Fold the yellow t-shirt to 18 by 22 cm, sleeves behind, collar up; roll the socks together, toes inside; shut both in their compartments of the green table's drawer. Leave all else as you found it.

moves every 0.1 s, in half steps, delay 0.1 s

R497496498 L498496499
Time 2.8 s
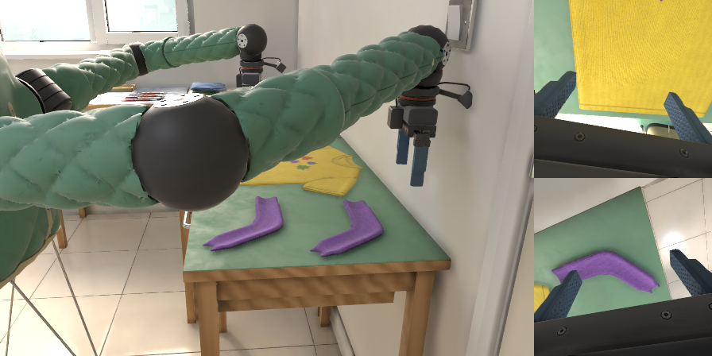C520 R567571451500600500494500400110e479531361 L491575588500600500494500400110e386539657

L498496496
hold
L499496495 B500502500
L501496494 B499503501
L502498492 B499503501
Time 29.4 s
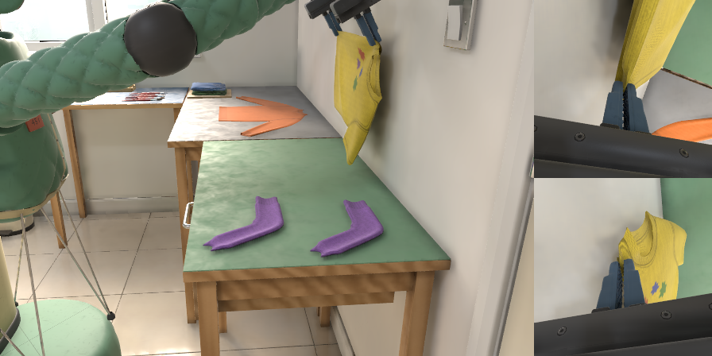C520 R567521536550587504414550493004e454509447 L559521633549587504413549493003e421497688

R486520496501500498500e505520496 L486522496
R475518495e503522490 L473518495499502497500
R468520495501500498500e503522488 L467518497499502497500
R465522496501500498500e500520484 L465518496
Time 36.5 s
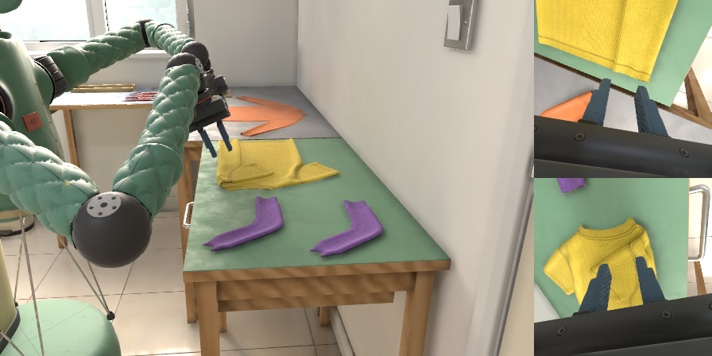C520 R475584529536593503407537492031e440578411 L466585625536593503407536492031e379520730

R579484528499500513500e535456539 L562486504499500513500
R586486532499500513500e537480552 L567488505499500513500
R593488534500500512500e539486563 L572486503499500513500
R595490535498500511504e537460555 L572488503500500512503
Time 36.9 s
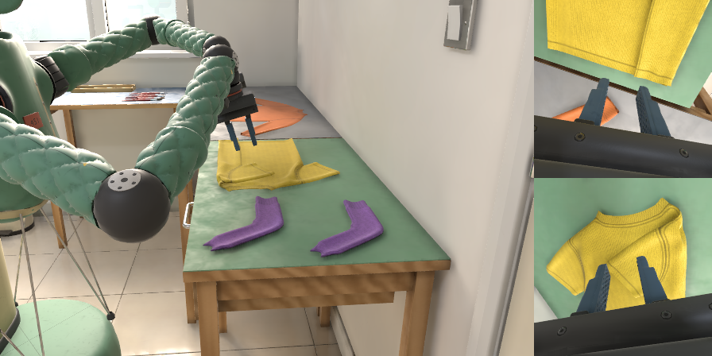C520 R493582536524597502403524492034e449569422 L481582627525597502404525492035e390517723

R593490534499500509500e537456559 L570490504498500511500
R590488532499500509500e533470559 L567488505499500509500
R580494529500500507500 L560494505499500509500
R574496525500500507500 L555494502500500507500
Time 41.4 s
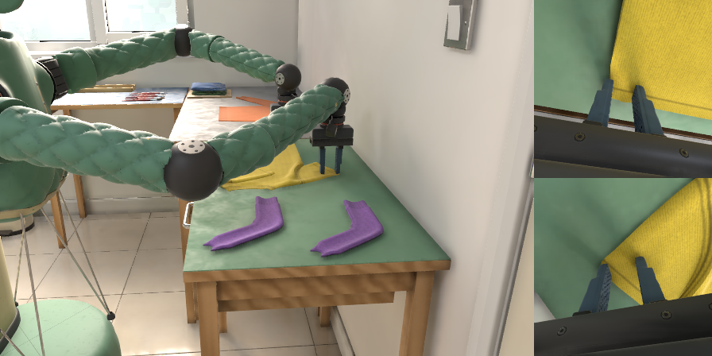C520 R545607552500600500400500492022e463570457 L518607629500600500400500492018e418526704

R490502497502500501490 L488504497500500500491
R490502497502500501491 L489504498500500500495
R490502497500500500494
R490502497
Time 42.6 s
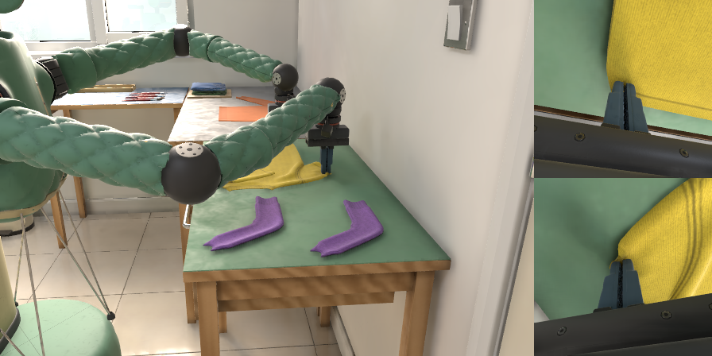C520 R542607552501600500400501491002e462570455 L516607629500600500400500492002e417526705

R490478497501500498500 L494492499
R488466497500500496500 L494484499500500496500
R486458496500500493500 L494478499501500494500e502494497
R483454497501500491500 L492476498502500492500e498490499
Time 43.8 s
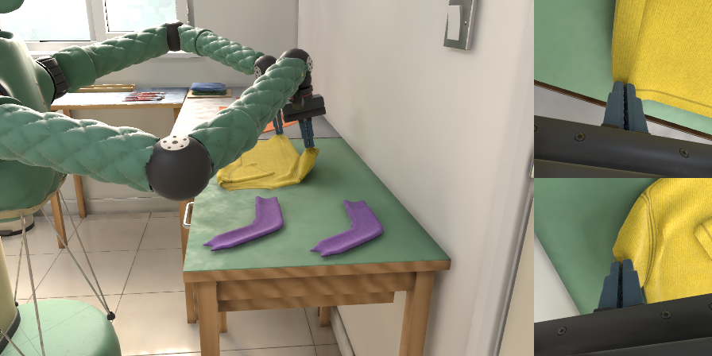C520 R529586551521598502403521491002e459563443 L512598628521598502403521492002e409522712

R455482494502500480500 L486492496502500480500
R453492493502500480500 L486494496502500480500
R452496495502500480500 L485496498502500480500
R450500494502500480500 L485498498502500478500e487506511
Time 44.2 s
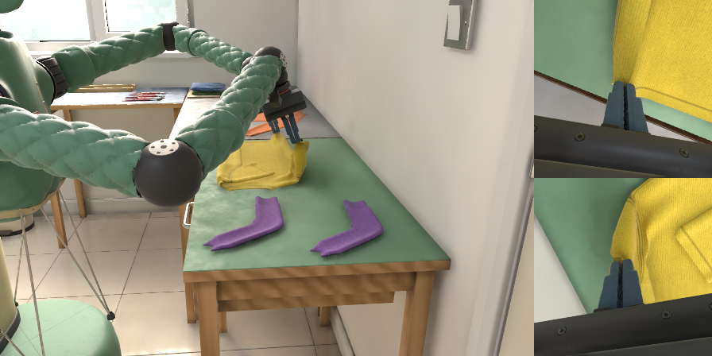C520 R519584550537593503407537492002e456564434 L509597628536593503407536492002e403523717

R447500494502500480500 L486498496502500478500
R444502492502500480500e486510473 L485496498502500478500
R446502493502500478500e486508473 L486496496503500476500
R449504495502500480500e487512478 L486498496502500478500
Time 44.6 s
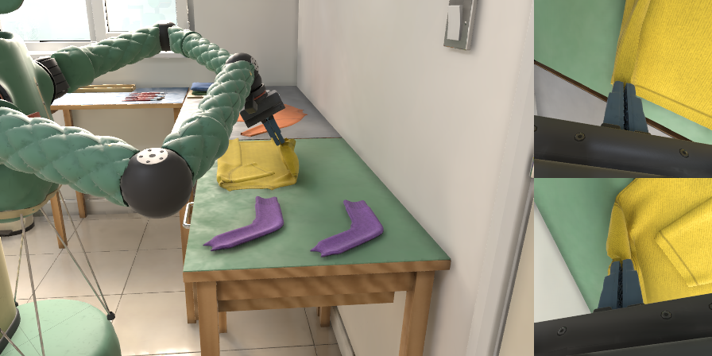C520 R508584549550586504414551493002e452565427 L506597628551586504414551493002e398524720

R454504496501500482500e490512482 L488498497503500479500
R456508495501500482500 L489498498502500480500
R459512494502500485500 L489500498502500480500
R460518493502500485500 L488500497501500479500
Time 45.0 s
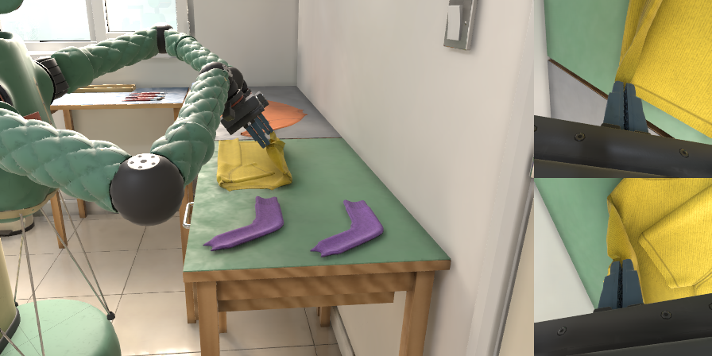C520 R500586549560580505420560493002e450566424 L504598628561579505421562493002e396526722

R462522494502500485500 L488502497502500480500
R461528495501500487500 L490504497502500480500
R464528497501500487500e490542494 L492504498502500480500
R470528496501500487500e486566501 L491506499501500482500
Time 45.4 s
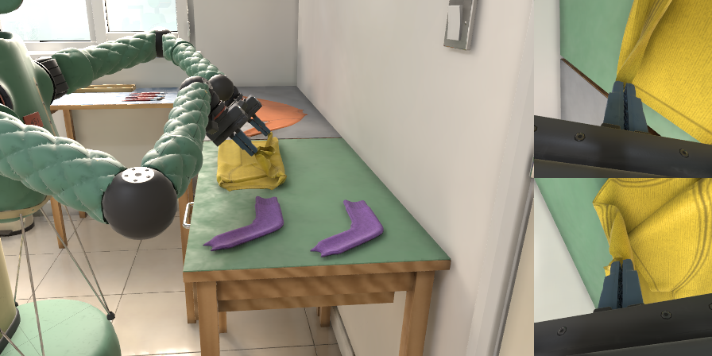C520 R492591548568573506427568494002e448571421 L502599627572569506431572494002e393530725

R470528496502500489500e484576504 L492504498502500485500
R474522496501500491500e485566502 L493502496501500487500
R479516497501500491500e487548502 L495502497502500489500
R488508497e492530502
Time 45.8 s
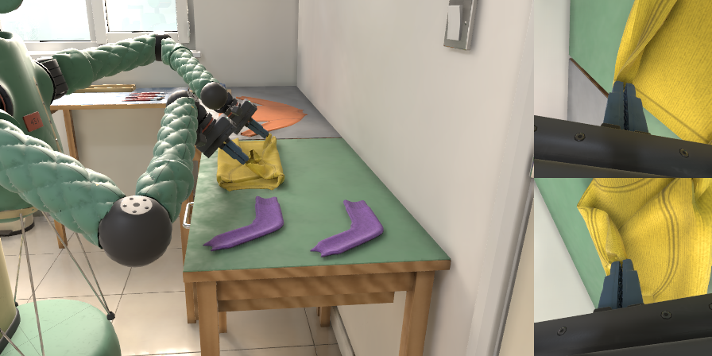C520 R487597547573568507432573494002e445584421 L501600627579561507439579495002e392534726

hold
hold
hold
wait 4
R497498498e496516502 L494496499
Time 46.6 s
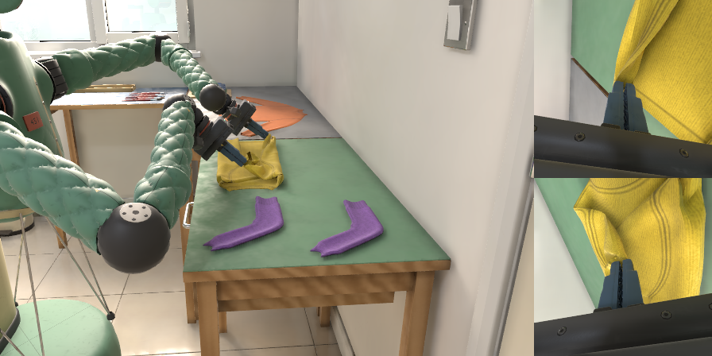C520 R486598547574567506433574494002e444587421 L501600627579560507440580495002e392534726

R496500495e492528505 L490498497
R491500495e491534504 L488498497
R491500495e492530502 L488498497
R491498495e494520503 L485498498
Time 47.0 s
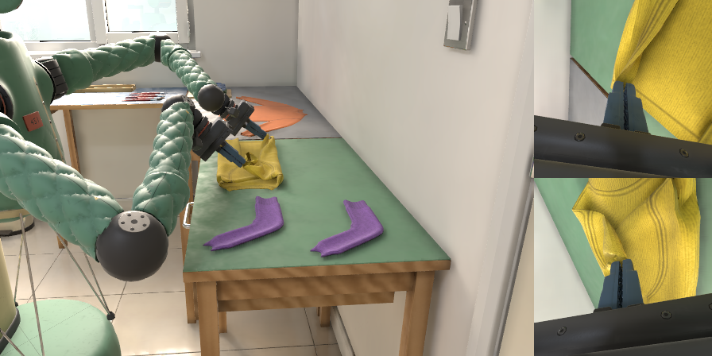C520 R485598547574567506433574494002e443591422 L499600627580560507440580495002e391535727

R491500492 L483500497
R491498492 L483500497
R490500494 L485498498
R491498495 L488498497
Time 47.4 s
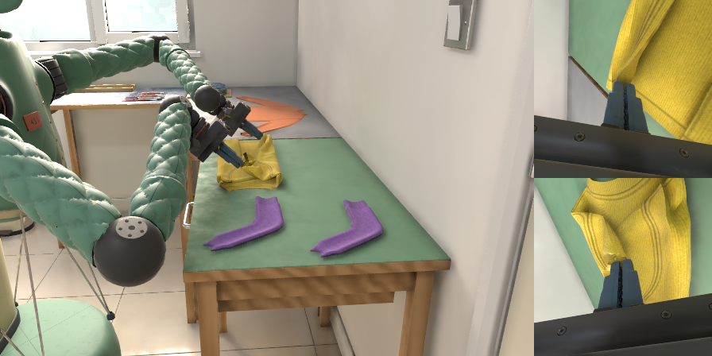C520 R484598546574567506433574494002e442593421 L496601627580560507440580495002e390535728

R493498496 L490498497
hold
L497496498
hold
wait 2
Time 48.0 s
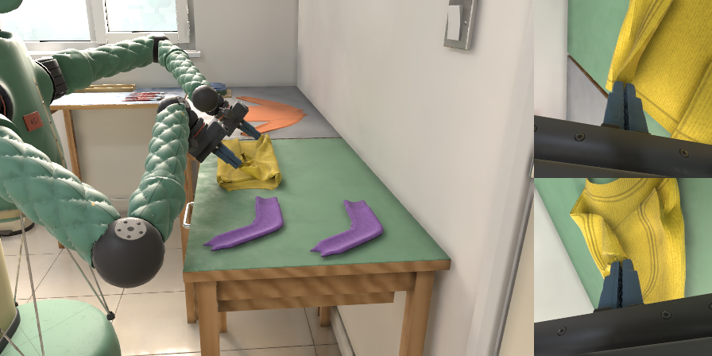C520 R483599545574567506433574494002e441594421 L495601627579560507440580495002e389535728

R498496496500500500508 L497496498500500500508
R497496498500500500518 L497494498500500500518
L497494498
R497494498 L497492498
R495492497501500503500 L492490498
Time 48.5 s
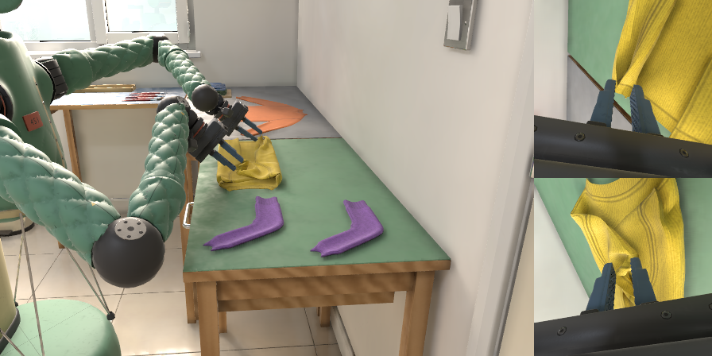C520 R482598545574567506433574494020e441594421 L494600627579560507440580495020e389535728

R489490498501502505500 L488488497501500503500
R485486498499502509500 L483488497499500506500e502488497
R480484498499500513500 L483484497499502509500
R481482496498500515500 L480482498499500509503
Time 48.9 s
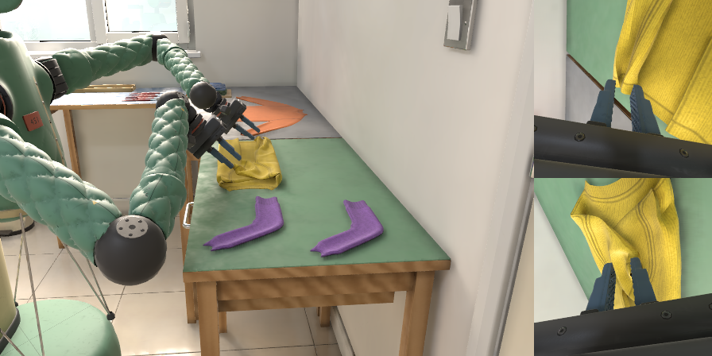C520 R480596545571570506430571495020e442593422 L492599627578563506438578495020e388534729

R481480496497498517504 L481482496498498511505
R484476495494494518500 L484478495496496514500
R483472493493490517507e511476502 L488472493493494517500
R486470489488486516500e511468497 L490468489491490520500
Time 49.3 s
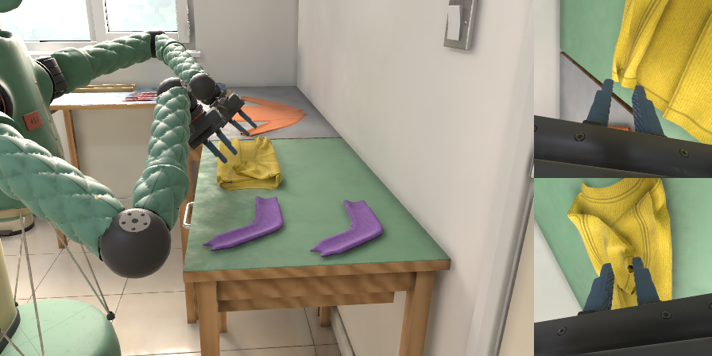C520 R477592544560580505421561489027e444589423 L489595626571570506430571491025e387530729

R487466487485482517503 L491464488488488521505
R489468487486482515500 L492466486489490519500
R490474489488484512500 L491472488491492515500e515478486
R494484494493490508500 L495482492494496510500
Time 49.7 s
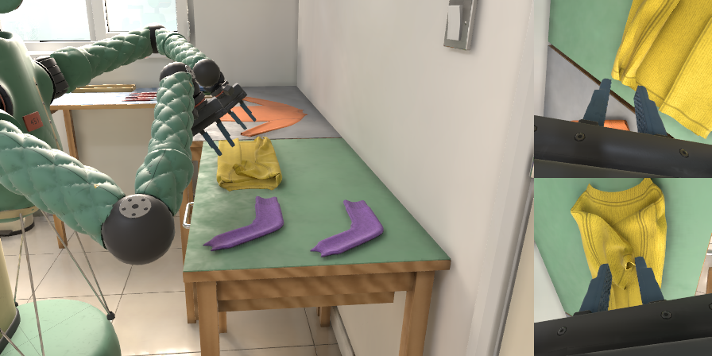C520 R474586542551586504418550474030e446583423 L487589624560580505422560481030e388525727

L498492496498498503500
hold
hold
R495496492497496501500 L501492491502504504500
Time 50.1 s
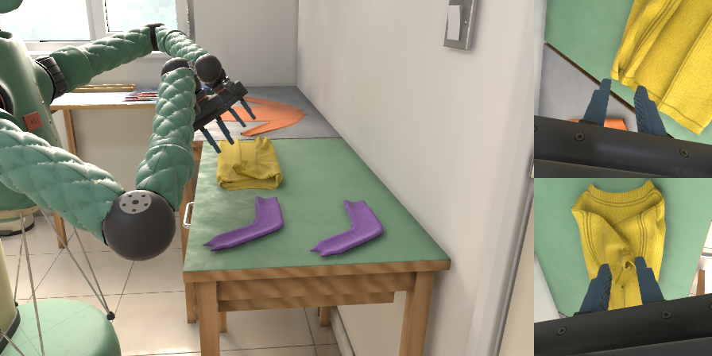C520 R474585542550587504417549472030e446582423 L487588624559581505422559479030e388524726

R495494485494490503500 L506486482505510508500
R495492481492484505500e492466474 L509480473508514510500
R494492478491482507500e491450469 L512476468510518511503
R494488475489480507500e491454469 L513474466511520513500
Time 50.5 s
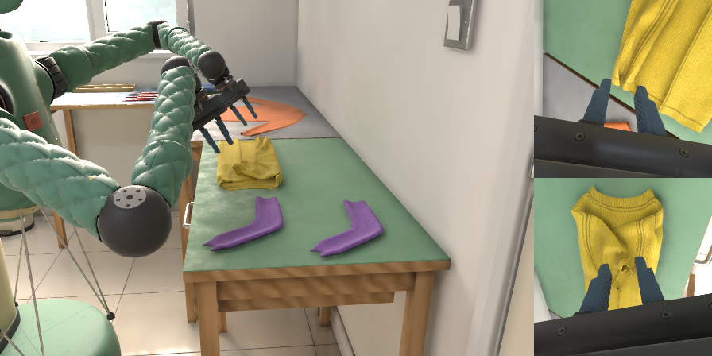C520 R474584539547588504419545462030e445575418 L489585619554584504416554490030e393520723

R491488476488478509503e491470476 L515472463512522514500
R492490474488476509500e488464474 L516472461511524516500
R493490473488474509500e485452470 L517472456511524516500
R495490474488474509500e486460473 L515474455511524516500
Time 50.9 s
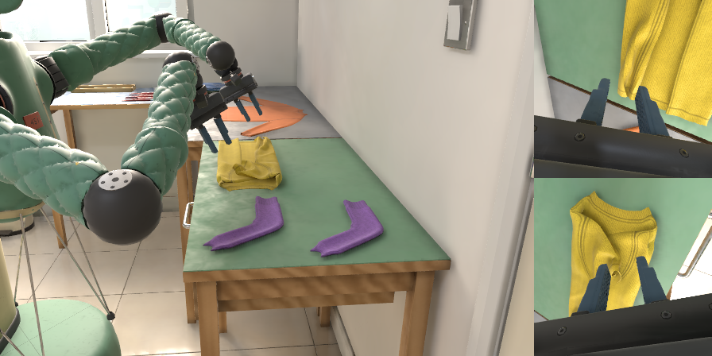C520 R472583534541591503425535444033e443566412 L493580611545589502411544508033e401513715

R494492475488474509500e487476478 L514478453512526514500
R496494479489474507500e489492484 L514482453512526514500
R497494482491476507500 L514488453510524515500
R498496485493476508500 L514494448508526514500
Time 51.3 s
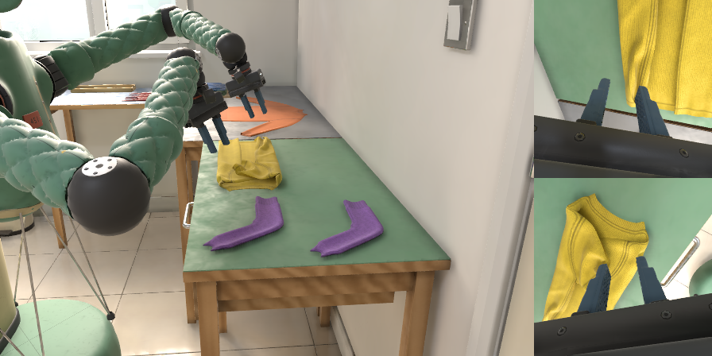C520 R472582530536593503434527430033e440562408 L496577603536593503410534526033e407509708

R499500486493476508500 L514498445508526514503
R501500487493474508500 L512498440508528514500
R498500487493472508503 L513496435507528516500e555496435
R497502489493470508500 L514498429506530517500e557500431
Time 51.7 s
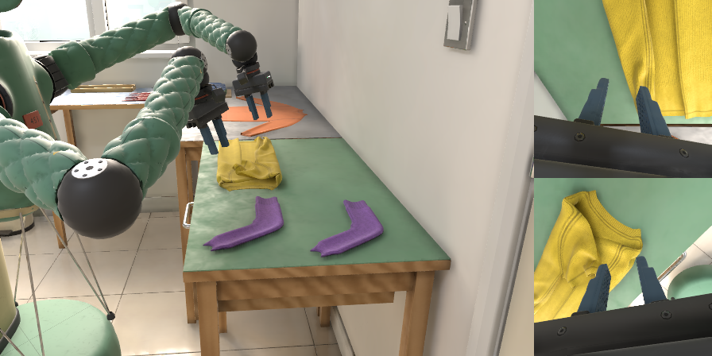C520 R472582527529596504448519417036e438562405 L499577589525597502414521547036e420507695

R499504490493470508500 L515496428506532517500e559504428
R502502489495470509500 L513498427504532516500e560510426
R499504490494470510500 L513498427505532515500e557512424
R498506492495472509500 L513500424505532515500e557516420
